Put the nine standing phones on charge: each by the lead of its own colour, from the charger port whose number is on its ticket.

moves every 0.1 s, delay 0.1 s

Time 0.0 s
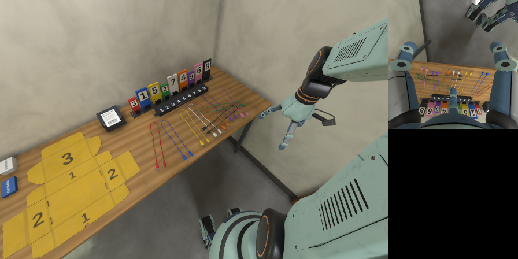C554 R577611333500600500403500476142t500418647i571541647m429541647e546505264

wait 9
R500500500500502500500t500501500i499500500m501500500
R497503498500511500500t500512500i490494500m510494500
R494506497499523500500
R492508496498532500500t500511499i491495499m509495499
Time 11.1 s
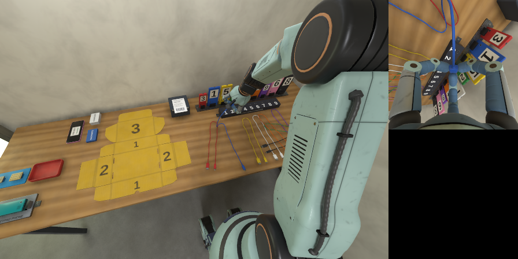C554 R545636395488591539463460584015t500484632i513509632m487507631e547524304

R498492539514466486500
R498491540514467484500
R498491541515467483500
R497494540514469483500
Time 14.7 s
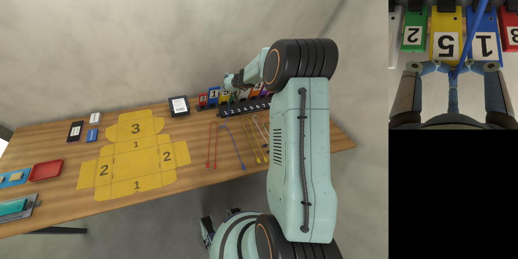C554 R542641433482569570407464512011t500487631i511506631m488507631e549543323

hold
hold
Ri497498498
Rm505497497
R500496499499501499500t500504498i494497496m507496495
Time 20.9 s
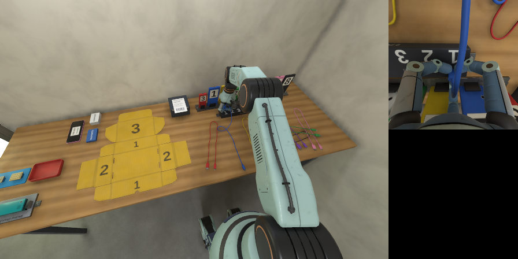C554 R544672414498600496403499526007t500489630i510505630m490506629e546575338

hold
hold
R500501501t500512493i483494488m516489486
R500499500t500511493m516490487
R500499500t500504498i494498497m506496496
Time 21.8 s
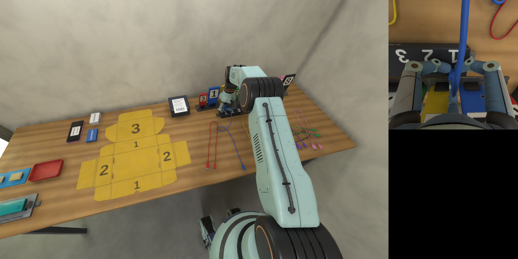C554 R544672414498600496403499526014t500484630i513506630m487507630e546574337

Ri502502500m498501500
Rt500498501i503502501m498501501
Rt500497502i503503502m498501502
R500500500501500500500m498502502
R500498500t500498502i502502502m498501502
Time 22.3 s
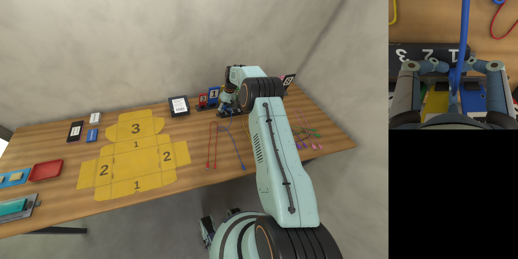C554 R544672414498600496403499526020t500481631i516509631m484509631e546574337

R500495500502501499500
R500492500503501498500
R500491500
R500492500501500499500t500506500i496498500m504498500
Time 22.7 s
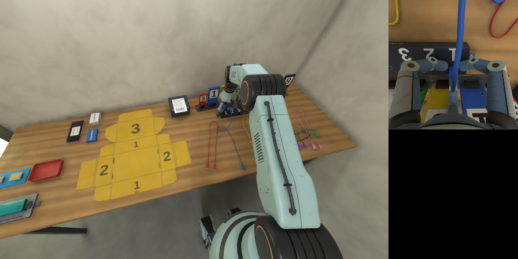C554 R544669414500600499404500527023t500480633i517510632m483510632e545570336

hold
Ri496498500m504498500
R499502500t500504500i496498500m504498500
Rt500504500i496498500m504498500
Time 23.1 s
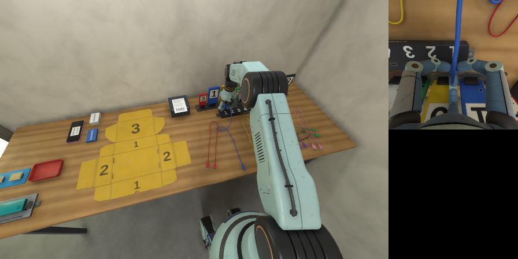C554 R544668414500600500404500527014t500486633i514508633m487508632e545569336

R500502500t500499500i496497500m504498500
Rt500500499i499500500m501500500
R500502500t500508495i490494492m510494492
R500502500t500516488i481489482m519489482
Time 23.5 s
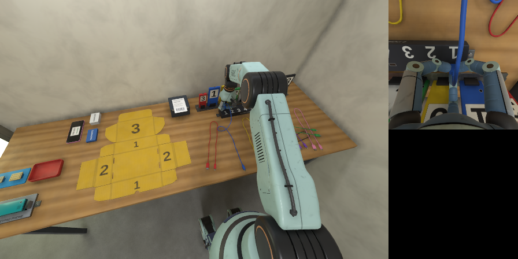C554 R544668414500600500404500527010t500486632i512506633m489506633e545569336

R500502500t500520484i475486474m524486474
R500503500m524486475
R500505500t500517487i477487478m522487479
R500509500t500519485i476485475m524486476
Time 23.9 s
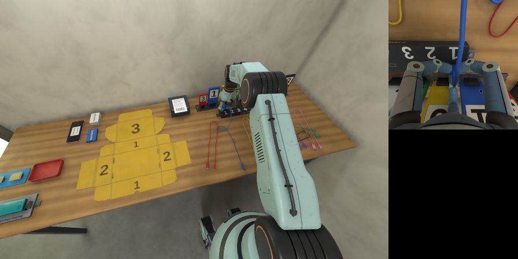C554 R544669414500600500404500527008t500488631i511507632m489506632e545569336

R500513500
R500515500
R500513500i475485475m524486476
R500510500t500515490i480488483m520488483
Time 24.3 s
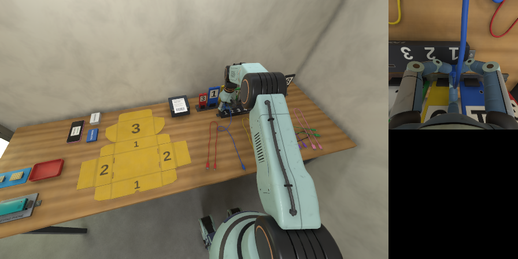C554 R544669415500600501404500527008t500488631i511507632m489506631e545570337

R500509500t500505497i492495495m508495495
Rt500499500i501500500m499500500
R500508500t500497500i502502500m498501500
R500505500t500495500i504503500m496503500
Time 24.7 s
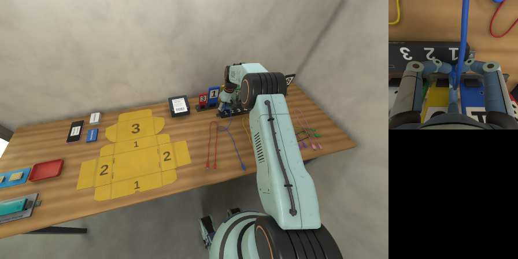C554 R544671414500600500404500527010t500487631i512507632m488507631e545570336

R500499500t500491501i507504501m493504501
R500496500t500493501
Rt500496501i504502501
hold
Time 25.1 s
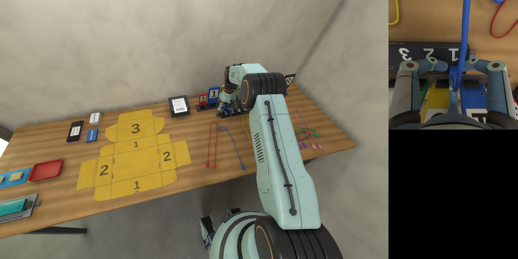C554 R544670414500600500404500527026t500479632i518511633m482511632e545570336

hold
R500486500
R499472498
R496465490
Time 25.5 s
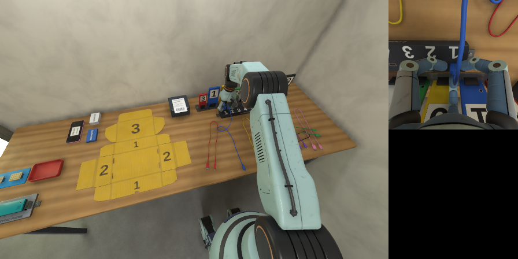C554 R544664414500600500404500527026t500479632i519511633m481511632e545566335

R493467479499501500500
R488471465499502500500
R486477452499506500500
R491485446498519499500t500505498i493496496m506496496
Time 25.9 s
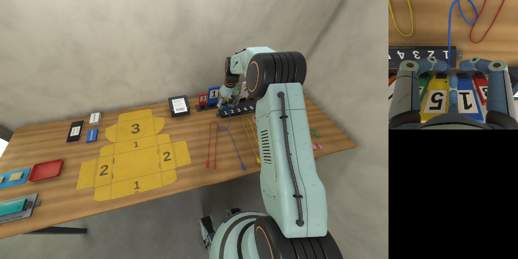C554 R540652399500600500405500531026t500479632i519511633m481511632e542546325

R499492447498532499500t500502500i498498500m502498500
R505498453497541498500t500507497i491495495m509495495
R510502458497546498500t500499501i501501501m499501502
R512504461497548497500t500505498i493496496m507496497
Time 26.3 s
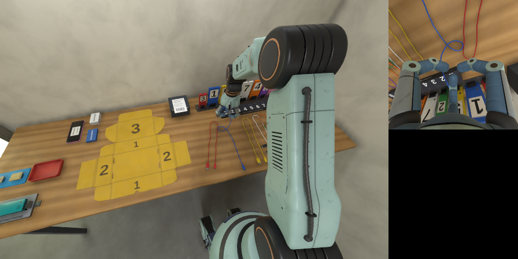C554 R541650378502600497437503577013t500484630i512507630m487507629e542533314

R512504461497548496500t500497502i504502503m496502503
R512504461497548496500m497502502
R513504462498549496500
R513504462498549495500
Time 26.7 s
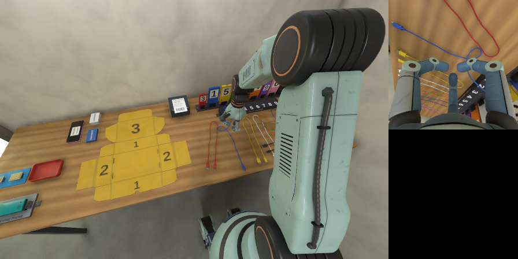C554 R547652359503600492514508599020t500481632i516509632m484509632e544526308

R512504461498549494500
R511504462499548494500
R512504462499549494500
R512504462499549494500
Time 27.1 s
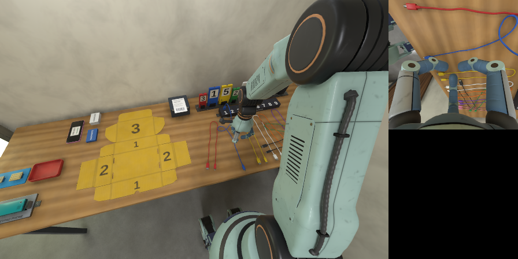C554 R552654345504599488570506571021t500481632i516509632m484509632e546522302

R512504462499549493500
R512504462499549492500
R511506463499548492500
R510515468500542493500
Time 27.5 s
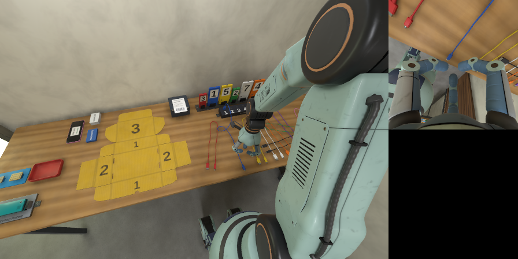C554 R557656328504599485600497506021t500481632i516509632m484509632e548518297

R508526474499534494500
R505532486499519497500
R502532495500507499500
R500520499
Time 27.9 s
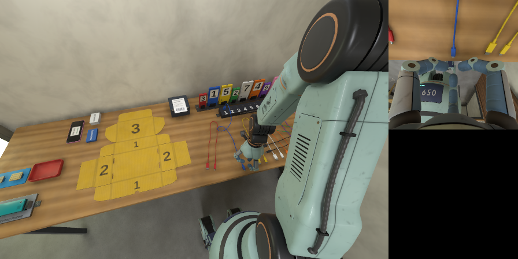C554 R559670320504598483596492473021t500481632i516509632m484509632e550525306

hold
hold
hold
R500509502500501500500
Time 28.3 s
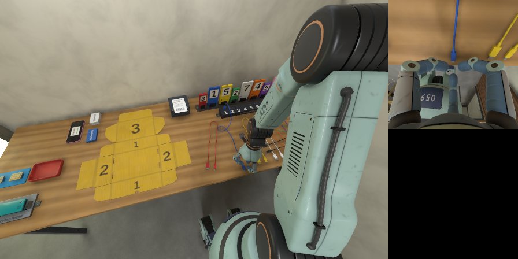C554 R559671321504599483596492474021t500481632i516509632m484509632e550526307

R499518502500502500500
R499520502500502500500
R500516502
R500513500
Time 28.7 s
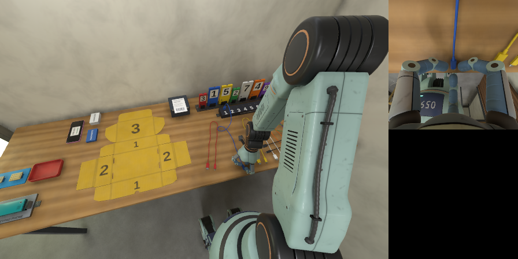C554 R559678321503598483595492471021t500481632i516509632m484509632e551532314

R500510499t500505500i496498500m504498500
R500506499
R500503499i496498500m502498502
R500503499m502499502
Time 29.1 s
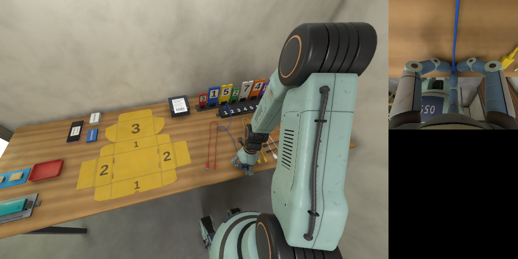C554 R559680321504598483595492471012t500486632i513508633m488507629e551534315

R501503498t500500499i498499498m498500501
Rt500502498i495497497m500499501
Ri496497497m500500501
Rt500503498i495497497
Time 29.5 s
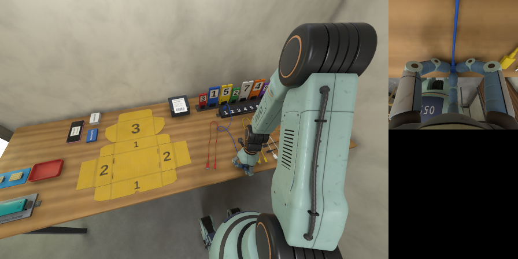C554 R559680321504598483595492471011t500486632i512507632m489506628e551534315

Rm501500502
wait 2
R500493500t500504498
R500484500
R500477500t500503499i498496498m499501501
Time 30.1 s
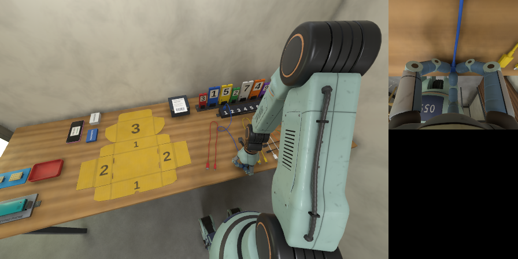C554 R559677321504599483595492471009t500487632i511508632m490506629e551531313

R500470500t500502499m499501501
R499459502500498500500i499496498
R499450505501494501500
R498453513504484504500i498496498
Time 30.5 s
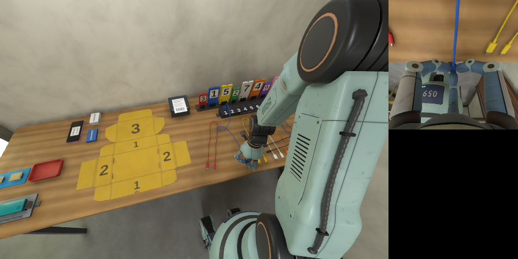C554 R559657322503599486597493478010t500486632i512507632m490506630e549519298

R498462522507474506500i497496497m501499499
R498472527509469506500t500503498
R497480528510466505500
R497484529510465504500
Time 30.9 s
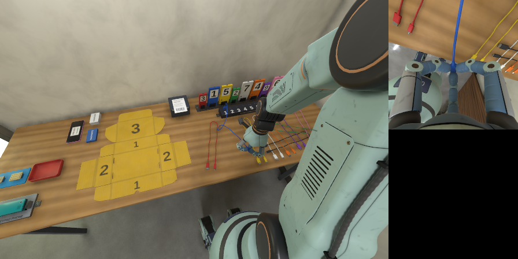C554 R557647332500600498598501519009t500486632i512507632m490506629e548513287

R497485529510465502500
R497485528511464501500
R496485529511463500500
R496485528511464498500
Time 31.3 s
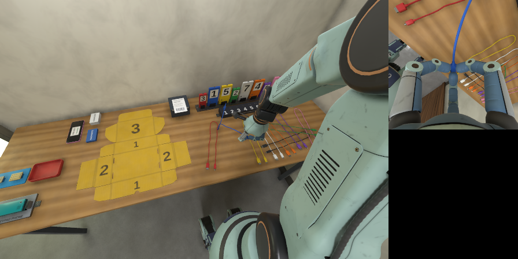C554 R556639347495599514570494571009t500486632i512507632m491505629e548511284

R497485528512465497500
R497485528512465495500
R497485529512464494500
R496485529512465493500
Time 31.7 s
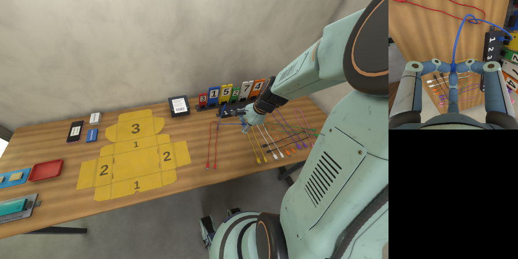C554 R554632360491596527524475594009t500486632i512507632m491505629e548511283

R497485529512465491500
R496485528512465490500i497495497
R496485528512466489500
R497485529513466488500
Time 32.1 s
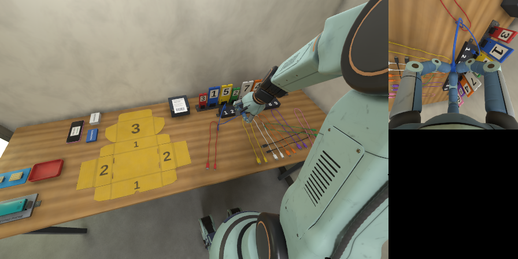C554 R553627371489592537477461589009t500486632i512507632m491505629e548511284

R497485529513467487500
R496485529513467485500
R496485528512468484500
R496485528513468483500
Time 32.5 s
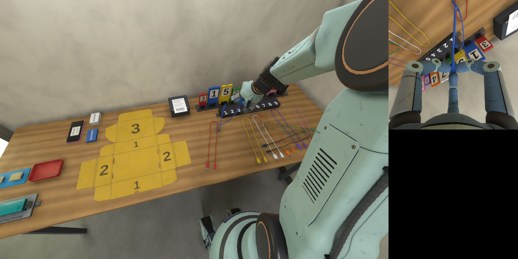C554 R551620384488587548431458559009t500486632i512507632m491505629e548513287

R497486528513470484500
R498488523510475486500
R498491517508482488500
R498495509505490493500
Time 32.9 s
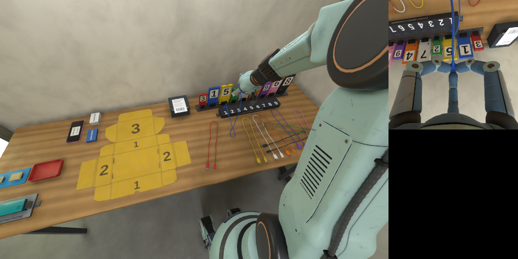C554 R550615394486582556407469522009t500486632i512507632m491505629e548514289

Ri498496499m499501501
Rt500502499
hold
Rt500501499i499498499m498501502
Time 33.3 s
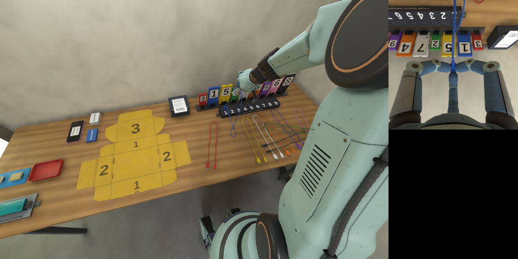C554 R550614395486581557406471519010t500486632i512507633m490506629e548514289

Rm498501502
hold
hold
hold
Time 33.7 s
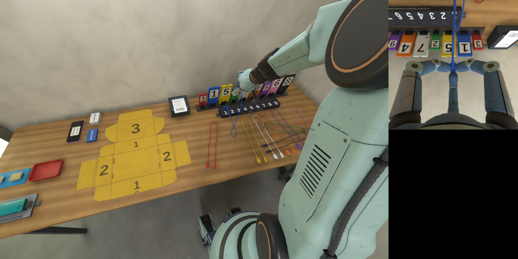C554 R550614395486581557406471519011t500486632i512507633m489507631e548514289

B506504500
B518511501
B531519502
B539524503
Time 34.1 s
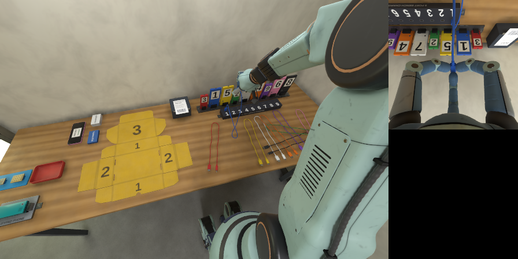C554 R549614395486581557406470518011t500486632i512507633m489507631e547514290

B540524503
B533519502
Rm500499499 B520512501
hold
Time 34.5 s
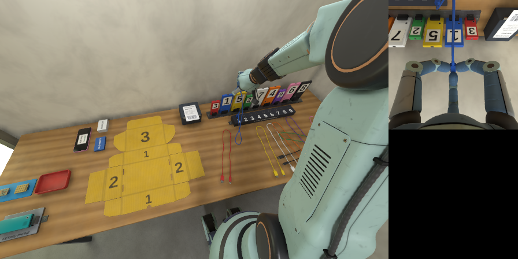C555 R550615394486581557406471519011t500486632i512507633m489506630e549514288

hold
Rm499501501
hold
R499501502
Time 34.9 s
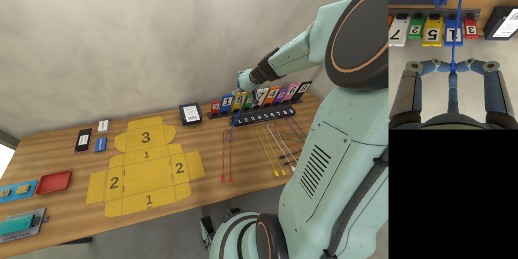C554 R550614395486581557406471519012t500486632i512507633m488507631e548514289

hold
hold
hold
hold
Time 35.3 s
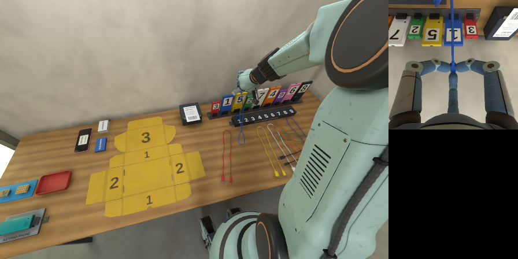C554 R550614395486581557406471519012t500486632i512507633m488507631e548514290

hold
hold
hold
hold
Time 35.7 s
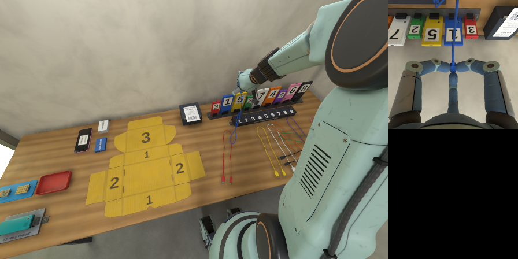C554 R550614395486581557406471519012t500486632i512507633m488507631e548514289

hold
R498507509
R496516519
R494524526
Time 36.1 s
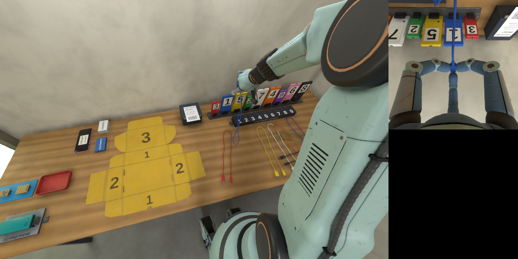C554 R549617399486581557406471519012t500486632i512507633m488507631e548516294

R494529526
R495532523
R496532518
R496528514t500502499i497498498m501499500
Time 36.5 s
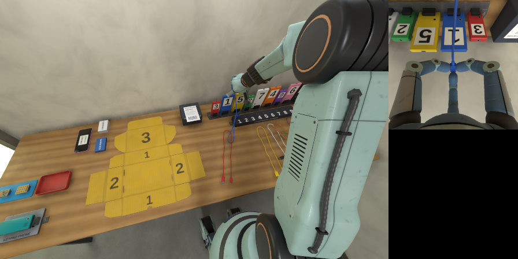C554 R547631409486581557406471519012t500486632i512507633m488507631e549526307

R497521510i498498498m501500500
R499512506m500501500
Rm499500500
Ri499498499
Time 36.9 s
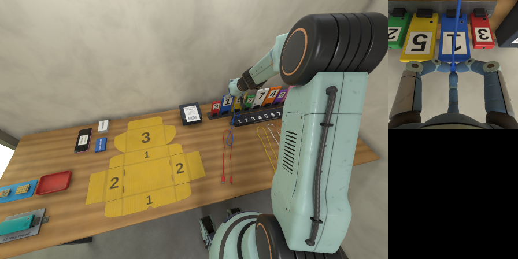C554 R546637412486581557406471519012t500486632i512507632m488507631e549530311

hold
hold
hold
hold
R499501500496499501500m501500500
